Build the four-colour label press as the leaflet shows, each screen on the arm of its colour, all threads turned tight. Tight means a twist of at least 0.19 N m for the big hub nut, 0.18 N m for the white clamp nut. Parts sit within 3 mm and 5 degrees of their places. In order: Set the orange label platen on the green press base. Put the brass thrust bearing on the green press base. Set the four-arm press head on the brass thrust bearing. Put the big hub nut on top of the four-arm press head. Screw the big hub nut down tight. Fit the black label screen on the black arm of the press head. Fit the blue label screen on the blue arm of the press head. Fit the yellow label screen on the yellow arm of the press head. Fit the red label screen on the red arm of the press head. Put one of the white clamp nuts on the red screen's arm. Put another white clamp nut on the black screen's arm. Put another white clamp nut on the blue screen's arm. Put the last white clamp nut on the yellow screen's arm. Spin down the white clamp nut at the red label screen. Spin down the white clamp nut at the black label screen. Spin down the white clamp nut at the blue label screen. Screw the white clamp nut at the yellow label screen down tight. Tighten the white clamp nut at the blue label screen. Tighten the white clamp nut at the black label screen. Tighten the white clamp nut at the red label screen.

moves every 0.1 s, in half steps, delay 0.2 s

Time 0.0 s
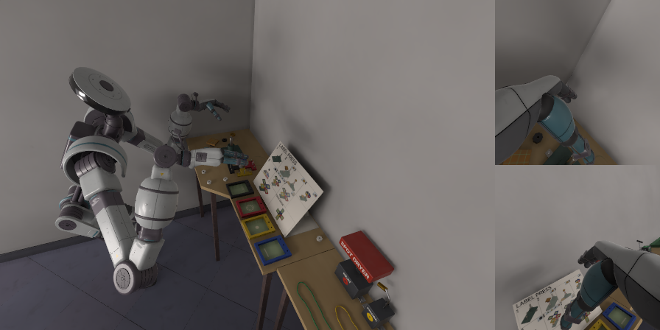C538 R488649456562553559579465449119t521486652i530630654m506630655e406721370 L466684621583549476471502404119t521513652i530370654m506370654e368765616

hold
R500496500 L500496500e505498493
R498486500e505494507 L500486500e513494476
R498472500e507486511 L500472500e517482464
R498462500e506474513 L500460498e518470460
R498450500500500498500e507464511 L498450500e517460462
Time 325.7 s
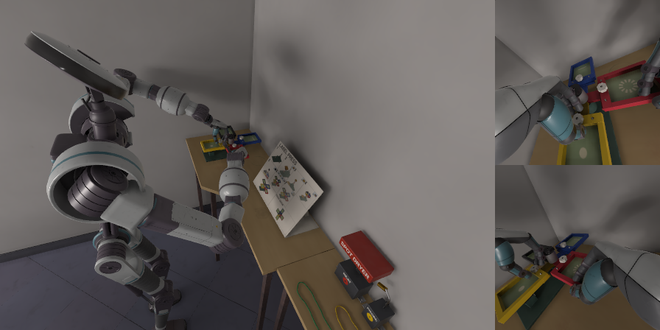C538 R484728566452567557576500565001t523542653i526570655m509556578e485705403 L462723602500600500423500436033t521469653i534416655m509415654e333628593

hold
L500500500500494500500
L500500500500464500500
L500500500500430500500e550506510
L500500500500406500500i500499499
L501498501500392500500i500500499
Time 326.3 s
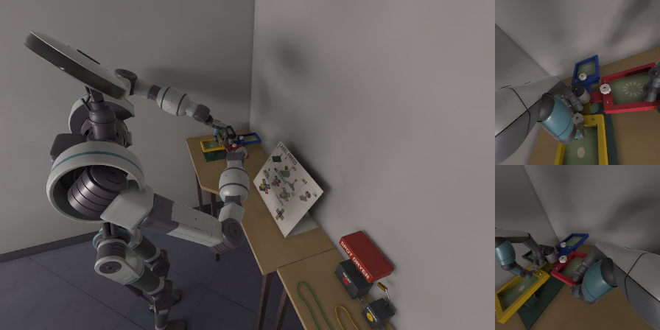C538 R483728566452567557576500565001t523542653i526570655m509556578e485705403 L462723602500600500440500420033t521469653i534415655m509415654e338629594

L500504500501384501500i500501500
L500504500501384501500e621524506
L499502499502408504500
L500500500502452504500
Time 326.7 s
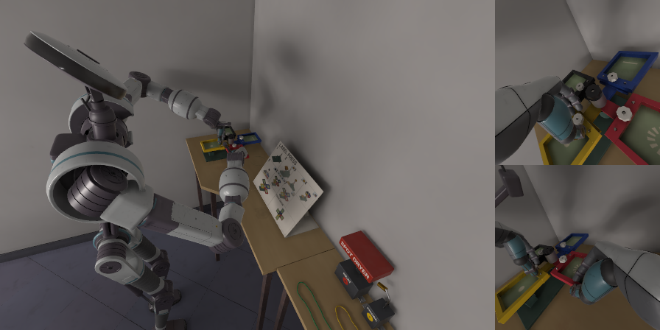C538 R484728566452567557576500565001t523542653i526570655m509556578e485705403 L462723602502600500523499403034t518469653i534415655m509415654e357633597

L499500501500484503500
Lt509500501
Lt511500501i498499499
L496502502501496501500t512500501
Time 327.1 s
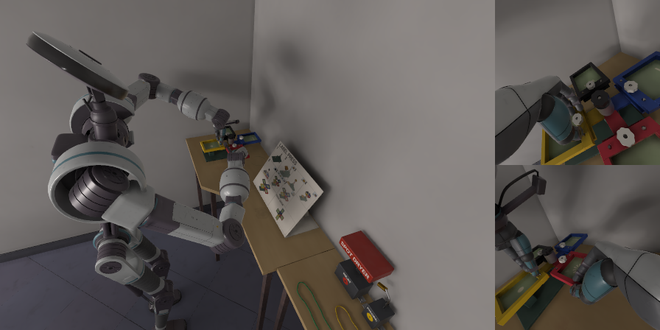C538 R484728566452567557576500565001t523542653i526570655m509556578e485705403 L462723602501600500534499406033t514469652i535416655m509415654e364634597

Lt514500501
Lt513499501i499500500
L504502501t512499501i500500501
Lt511499500
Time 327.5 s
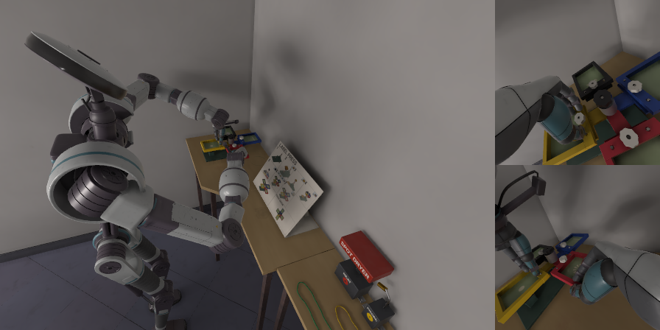C538 R483728566452567557576500565001t523542653i526570655m509556578e485705403 L461722602500600500535500406034t519469653i533415654m509415654e363634597

Lt511499500
Lt505495500i501503500m500503500
Lt503494500i501506500m500505500
Lt502494500i500506500m500505500
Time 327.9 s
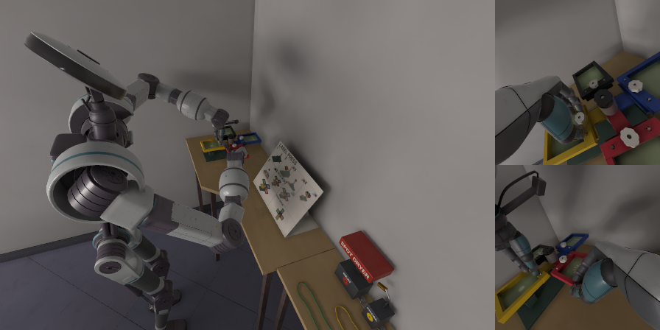C538 R483728566452567557576500565001t523542653i526570655m509556578e485705403 L461722602500600500535500406031t519467653i534417655m509417655e364634597

Lt500495500i500506500m500505500
Lt500501500i500506500m500505500
Lt501501500i500506500m500505500
Li500501500m500505500
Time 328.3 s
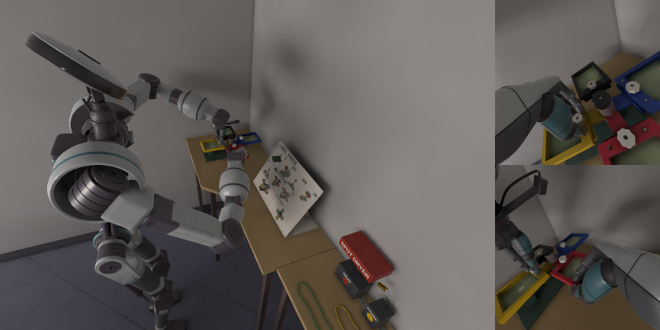C538 R484728566452567557576500565001t523542653i526570655m509556578e485705403 L462722602500600500535500407021t521464654i534423655m509422655e364634597

Lt501493499i499504499m500502499
Lt502481495i498509497m500506497
Lt503471491i497514495m499511495
L500502500t503469489i497516494m499513494
L503502500t504469489i497517494m499514494
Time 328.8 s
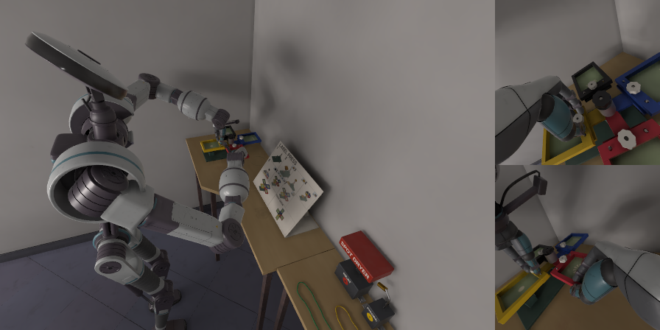C538 R484728566452567557576500565001t523542653i526570655m509556578e485705403 L462722602500600501536500407017t521462653i534425655m509425654e364634597

L504502501500518500500
L504502501500548500500
L503502500500572500500
L503504500497582500500
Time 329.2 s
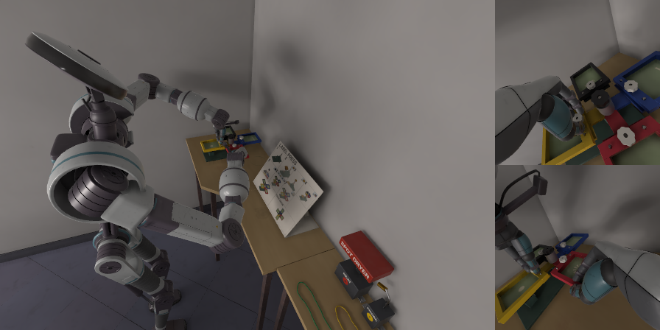C538 R483728566452567557576500565001t523542653i526570655m509556578e485705403 L462722602500600501516501401015t522461653i533425655m508426654e361634597

L503504500497584500500
L506502500499584499500t498472490i497518494
L506502500500566497500t494473489i497518493m501510495
L507502498500536497500
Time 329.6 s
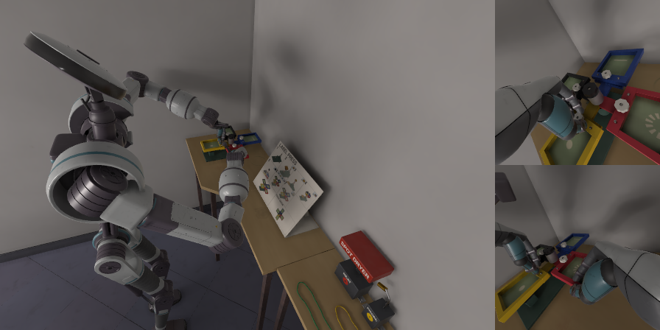C538 R483728566452567557576500565001t523542653i526570655m509556578e485705403 L462723602499600500466500406012t530459653i534425655m507430653e345631596

Lt489473490i497519493m501507497
L510502495499506499500
Lt487473490m500506497
hold
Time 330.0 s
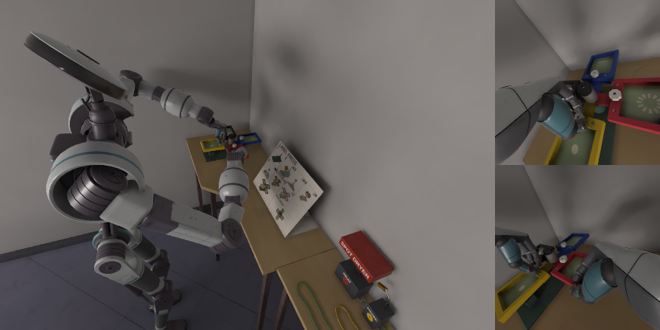C538 R483728566452567557576500565001t523542653i526570655m509556578e485705403 L462723602500600500453500412012t531459653i534425655m508430653e341630595

Lt486473489
hold
Lt486473489
L508502497
Lt485473489
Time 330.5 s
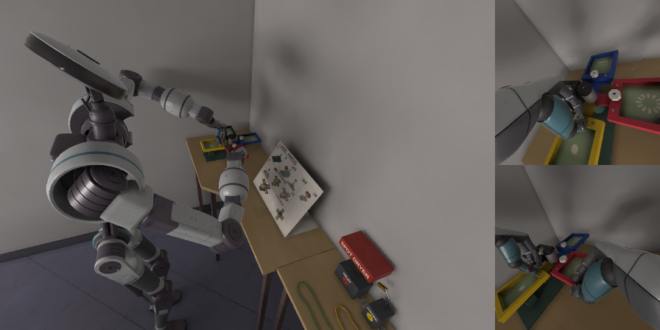C538 R483728566452567557576500565001t523542653i526570655m509556578e485705403 L462723602500600500453500412012t528460653i534425655m507430653e341630595

Lt494487496i499510497m501503498
Lt501500500i500501500m500501500
Li500499500m500499500
Rt500529489i503473488 Lt499500500
Lt499500500i499499500m500498500
Lt499501500m500498501
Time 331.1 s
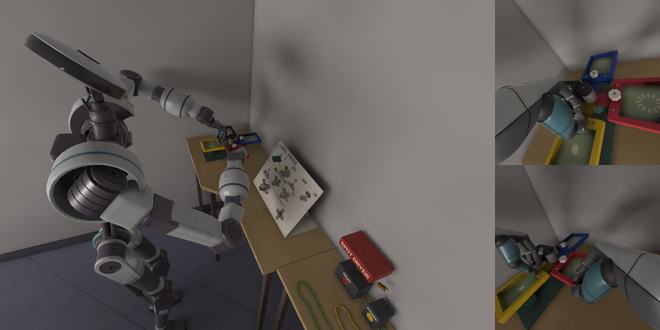C538 R483728566452567557576500565001t523542653i526570655m509556578e485705403 L462723602500600500452500412015t530461653i534423656m507430653e341630595

Lt498505500i500495500m500493501
Lt494510500i500490499m501485501
Lt492511500i500492499m502484501
Lt493506500i500497500m502491501
Lt497499500i500501500m502495501
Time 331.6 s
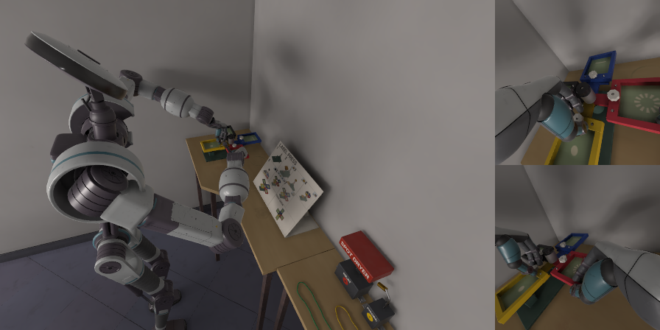C538 R484728566452567557576500565001t523542653i527570655m509556578e485705403 L463723602500600500451500413034t525470653i534414655m508417654e341630595

hold
hold
Lm501499501
Lm501500501
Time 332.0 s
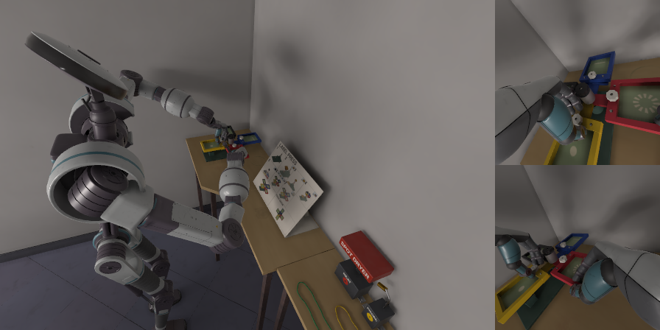C538 R483728566452567557576500565001t524542653i527570655m509556578e485705403 L463723602500600500451500413035t522469653i534415655m510413654e341630595

hold
Lm500500501
L500496500t500497500i500503500m499503500
L500484500m499502499
L501466501t500491498i499505499m499505498
L501448501t501485497i499508498m499507498
L499450501t500501501i500499500m500500501
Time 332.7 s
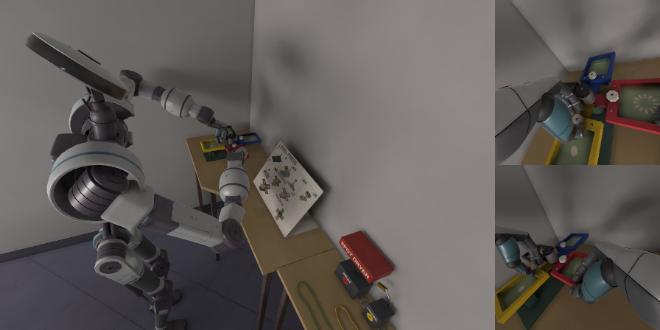C538 R484728566452567557576500565001t523542653i527570655m509556578e485705403 L463721602500600500451500413029t522467653i534418655m509416654e340629595

L499472501t499506502m500499502
Lm500498501
hold
hold
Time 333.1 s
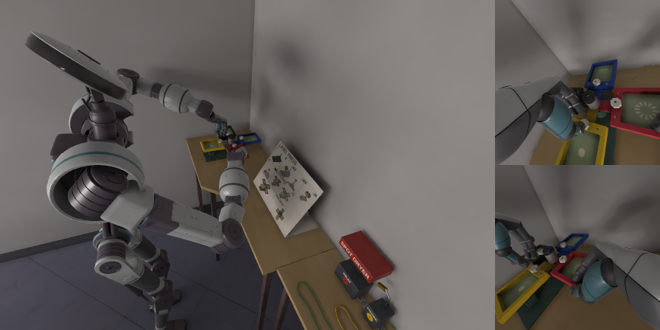C538 R483728566452567557576500565001t524542653i527570655m509556578e485705403 L463713602500600500451500413026t521464653i533419654m509418655e338628595

hold
hold
L514488515500488500500t500503500i500498500m500498500
L530476529500476500500i500497500m500497500e544496507
L550468540500468500500i500498500
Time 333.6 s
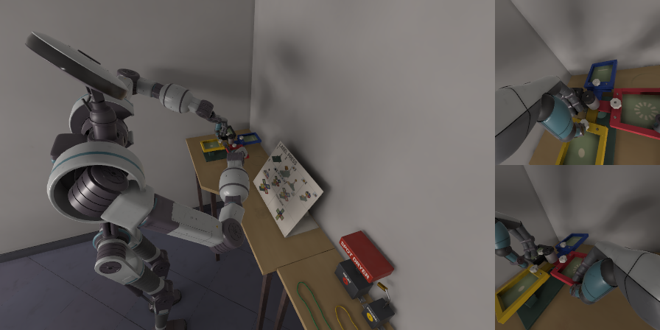C538 R483728566452567557576500565001t524542653i527570655m509556578e485705403 L463713602500600500452500412028t521466654i533418655m509418654e340628595

L561470543501466501500
L565476542501464501500
L566480540501462501500
L570486538501462501500
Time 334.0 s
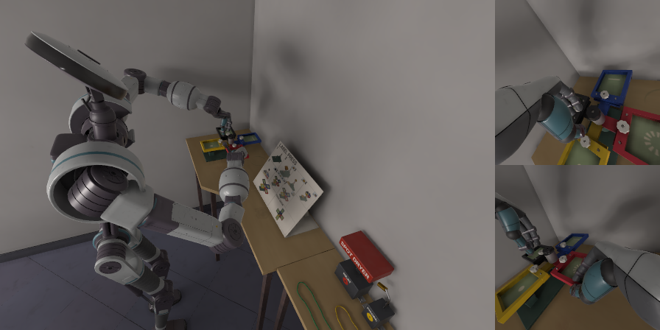C538 R484728566452567557576500565001t524542653i527570655m509556578e485705403 L473707610500600500473500404033t521468654i533415655m509415654e355628597

L573492535503462500500e606504495
L575502530503462500500e608504489
Rt501529488 L574512523503462500500
L560532508501462501500
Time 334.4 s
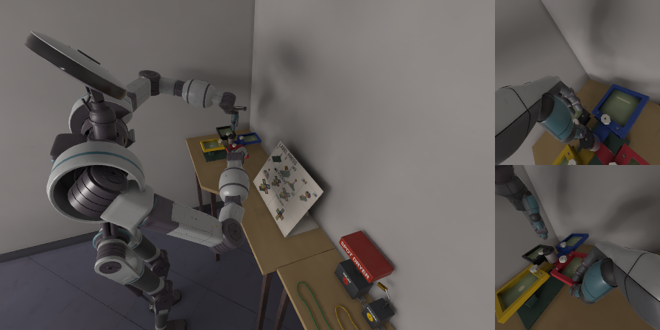C538 R483728566452567557576500565001t524542653i527570655m509556578e485705403 L487704618500600500499500400033t521468654i533415655m509415654e376629596

L542552492501462501500
L513556479503466500500
L491546474501472499500
L485526481501484499500
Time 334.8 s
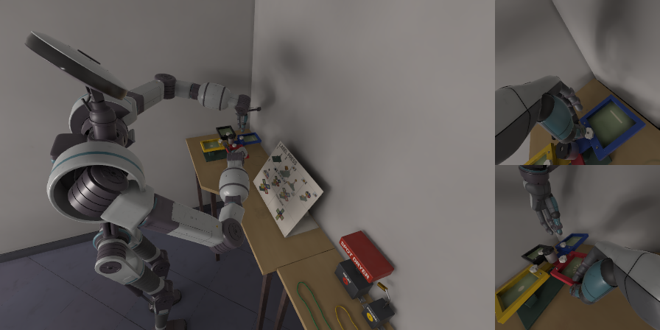C538 R484728566452567557576500565001t524542653i527570655m509556578e485705403 L498712618500600500529500404033t521468654i533415655m509415654e393635593

L493510493500494500500
L497502500
hold
hold
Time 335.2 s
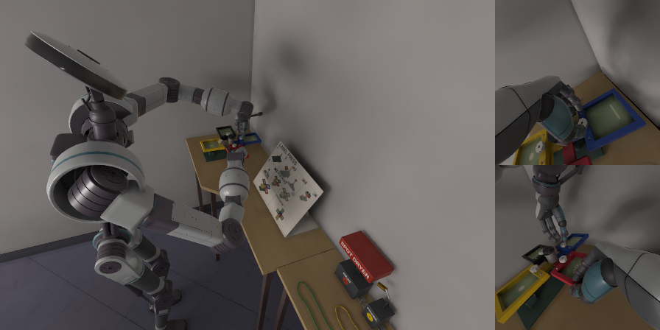C538 R483728566452567557576500565001t524542653i527570655m509556578e485705403 L496716616500600500536500407033t521468654i533415655m509415654e394637592

hold
hold
L500514500
L500526497e504504498
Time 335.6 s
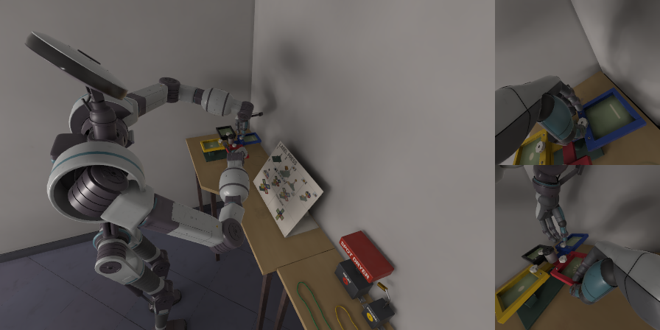C538 R484728566452567557576500565001t524542653i527570655m509556578e485705403 L496716615500600500536500407033t521468654i533415655m509415654e394637592

L500534494e505506497
L501528496e504506498
L500520497
hold
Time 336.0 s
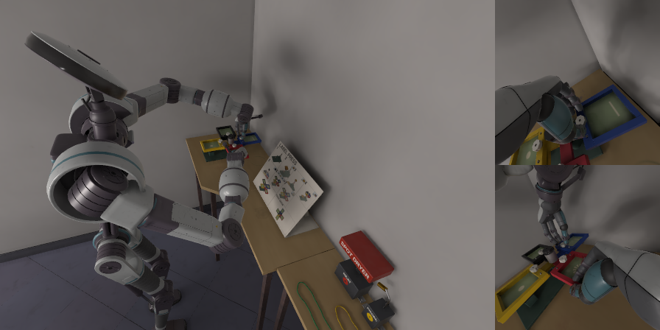C538 R484728566452567557576500565001t524542653i527570655m509556578e485705403 L496721615500600500536500407033t521468654i533415655m509415654e395638592

Lt500501500
hold
Lt500502500
hold
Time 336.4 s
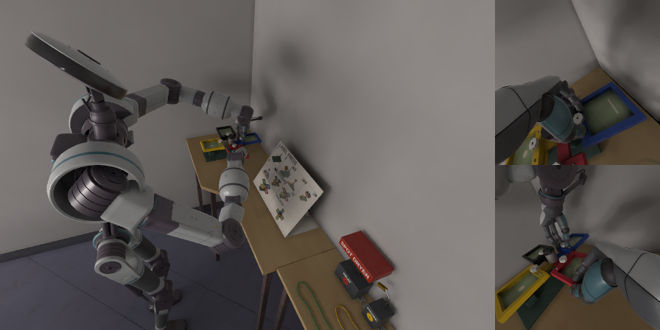C538 R483728566452567557576500565001t524542653i527570655m509556578e485705403 L496722614500600500536500407032t522467653i533415655m509415654e395638592

hold
Lt500503500
Lt500497500i500503500m500503500
Lt500496500i500505500m500505500
Li500505500
Lt500496500i500505500m500505500
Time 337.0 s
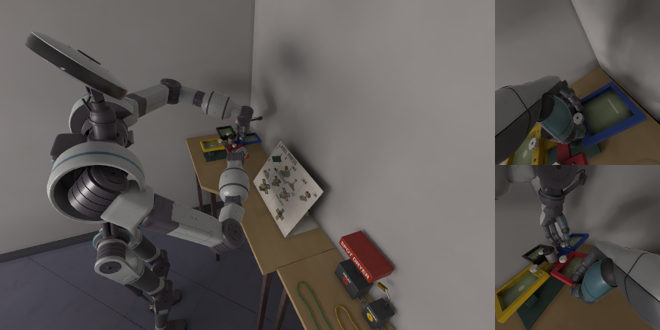C538 R483728566452567557576500565001t524542653i527570655m509556578e485705403 L496722614500600500536500407028t522466653i534418655m509418654e395638592

Lt500496500i500505500m500505500
Lt500496500i500505500m500505500
Lt500496500i500500499m500505500
Lt500496499i499503499m500502499
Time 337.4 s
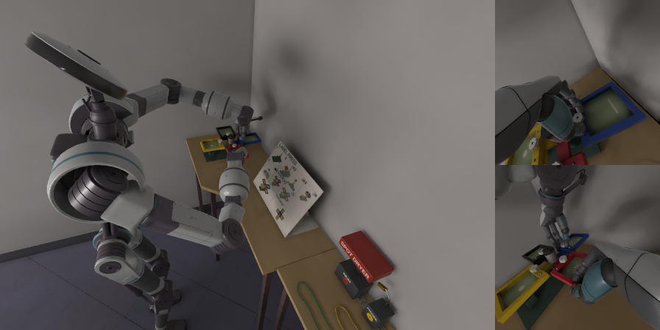C538 R483728566452567557576500565001t524542653i527570655m509556578e485705403 L496722614500600500536500407019t522463653i534423655m509424655e395638592

Lt501484495i499509497m500506496
Lt502474491i498515496m499511495
Lt502478493i498512497m499510496
L503502503t502480494
L503504503500524500500
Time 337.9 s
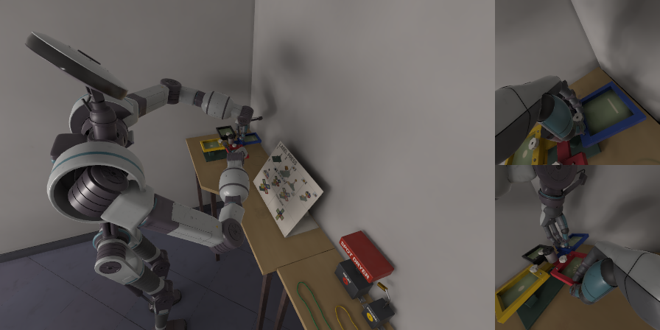C538 R484728566452567557576500565001t524542653i527570655m509556578e485705403 L496722614500600500536500407015t521460653i534425655m508425654e395638592

L501502501500564500500m500508496
L499502501499594499500t503477492i498511496m500510496e409478524
L499502501499606499500t503474490i498513495m500511495
L500502500499586499500t503471489i498514495m500512495
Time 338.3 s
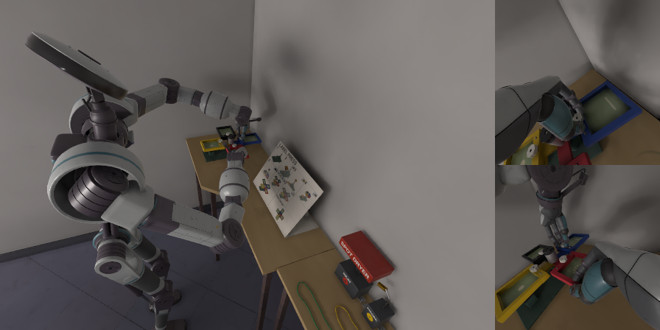C538 R483728566451567557576500565001t524542653i527570655m509556578e485705403 L497722614499600500509500400015t522460653i533425655m508426654e386637594

L501502501501548499500
Lt501472490
hold
L501502501499500499500
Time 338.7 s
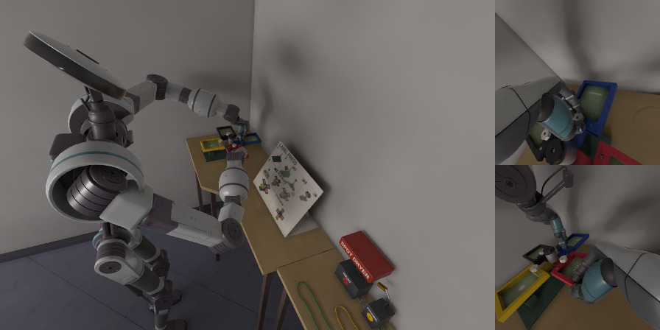C538 R483728566452567557576500565001t524542653i527570655m509556578e485705403 L496722614500600501461500408014t523460653i534425655m508426654e375635596

L501502501
hold
hold
L503502500500538500500
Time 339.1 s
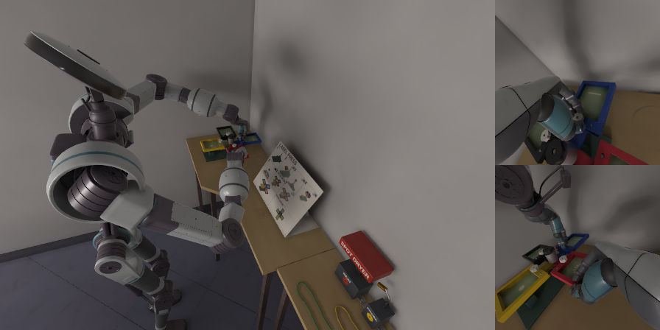C538 R483728566452567557576500565001t524542653i527570655m509556578e485705403 L496722614500600500461500408014t522460653i534425655m508426654e375635596

L501502499500574500500e449484506
L500502500500588500500
L499502499497582500500
L500502500499558499500e476486503
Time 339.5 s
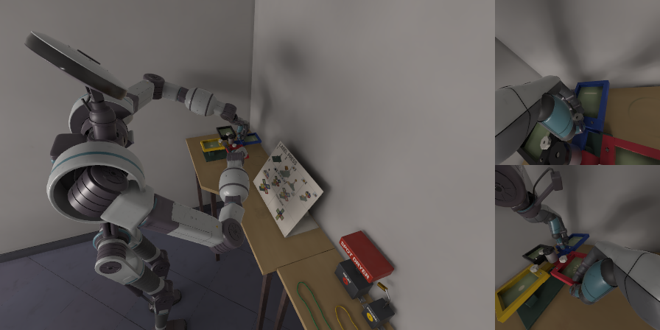C538 R483728566452567557576500565001t524541653i527570655m509556578e485705403 L496722614500600501434500425014t522460653i534425655m508426654e367632597

Rt499529489 L501502499499528499500
L501502499
hold
hold
